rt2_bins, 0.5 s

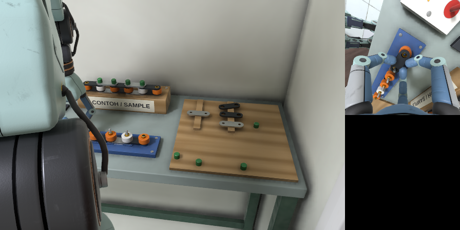R 369 192 886, -11 1 -99, 99 -2 -11, 19, tips 0 -23 133, 12 9 131, -12 9 131. Base. Camera -169 -153 1326, 81 13 -57, 15 -99 -1

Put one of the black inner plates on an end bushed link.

0 128 128 127 128 128 128 210 128 124 129 134 132 129 122 132 129 128 128 128
